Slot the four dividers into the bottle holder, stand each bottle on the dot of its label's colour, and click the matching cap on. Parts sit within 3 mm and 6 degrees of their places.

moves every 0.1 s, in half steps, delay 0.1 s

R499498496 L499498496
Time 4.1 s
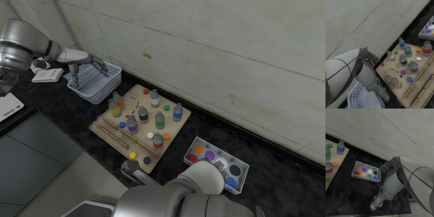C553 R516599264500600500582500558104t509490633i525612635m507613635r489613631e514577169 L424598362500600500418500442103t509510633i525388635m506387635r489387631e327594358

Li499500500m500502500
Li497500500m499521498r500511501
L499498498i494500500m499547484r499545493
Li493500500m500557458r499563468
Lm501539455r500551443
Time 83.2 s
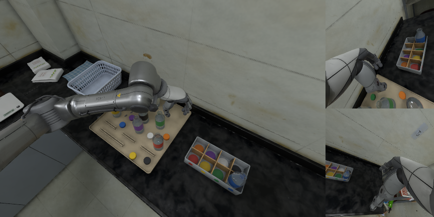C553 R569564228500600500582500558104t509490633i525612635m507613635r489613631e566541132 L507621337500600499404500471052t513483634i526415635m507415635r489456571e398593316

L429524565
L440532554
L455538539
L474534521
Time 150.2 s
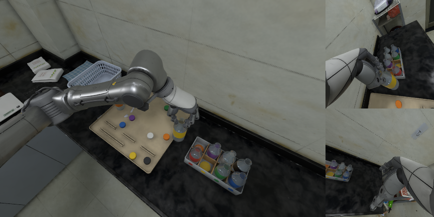C553 R569564228500600500582500558104t509490633i525612635m507613635r489613631e566541132 L519607311500600499400500509017t516467634i526436635m506432635r488454560e414588317

L588494439501472497500t501476492
L588502439502474499500t501476492
L583520444502476499500t501476492
L571538451502480499500t501476492
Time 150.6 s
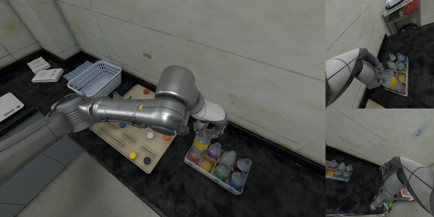C553 R569564228500600500582500558104t509490633i525612635m507613635r489613631e566541132 L538606298500600499401500489017t516467634i526436635m506432635r488454560e434591311

L540558471t501476492
L513564489501496497500t501476492
L498554501t501476492
L496536501t501476492
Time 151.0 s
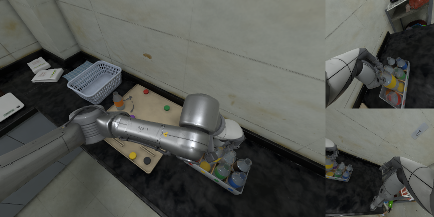C553 R569564227500600500582500558104t509490633i525612635m507613635r489613631e566541132 L546618293500600500402500482017t516467634i526436635m506432635r488454560e438598306

L497518499500500500500t501476492
Lt501476492
Lt501476492
Lt501476492
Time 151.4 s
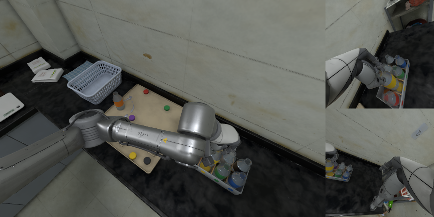C553 R569564227500600500582500558104t509490633i525612635m507613635r489613631e566541132 L546622293501600500402500482017t516467634i526436635m506432635r488454560e438599305

Lt501476492
Lt501477492
L496498501t501477492
L494498502t501476492
L496498501t501476492
Lt501476492
